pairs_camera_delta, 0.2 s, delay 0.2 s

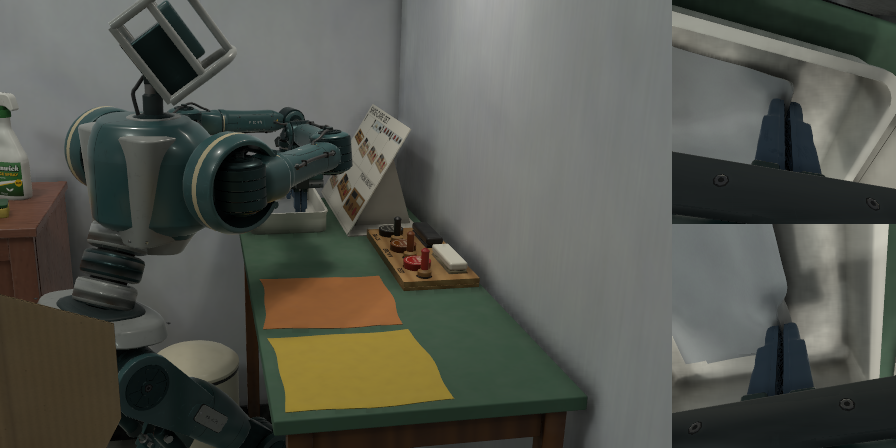R -90 -24 1968, -1 96 29, 98 -5 19, 2. L -126 -83 2157, -2 96 29, 98 -4 19, 2. Base. Camera 584, 1 -96 -29

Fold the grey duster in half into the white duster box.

R: position x=+9 y=+8 z=+3 rotation rx=-0.1 ry=+0.0 rz=-0.1 grip=-1 | L: position x=+8 y=+7 z=+4 rotation rx=+0.2 ry=+0.0 rz=-0.1 grip=-2 | base forward=+0 left=+0 turn_left=+0.0
